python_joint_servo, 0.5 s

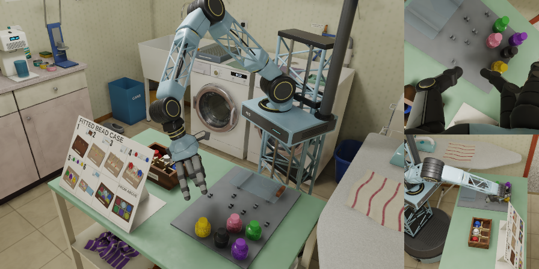R joints 19 43 45 101 -2 55 -35, 635 260 957, -28 38 -88, 58 80 15, 39, tips 0 -32 176, 30 124 157, 0 30 178, -30 124 157. Torso joints 468. Camera 1099 1036 1670, -45 -74 -51, -86 51 1
arm.servo_j([0.326, 0.744, 0.788, 1.762, -0.042, 0.960, -0.605])
arm.gripper.move(0.039)
arm.move_thumb(0.000, -0.032, 0.176)
arm.move_index(0.030, 0.124, 0.157)
arm.move_middle(0.000, 0.030, 0.178)
arm.move_ring(-0.030, 0.124, 0.157)
torso.move(0.468)

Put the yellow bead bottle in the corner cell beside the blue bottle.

arm.servo_j([0.122, 0.803, 0.693, 1.605, -0.033, 0.861, -0.362])
arm.move_middle(0.000, 0.029, 0.178)
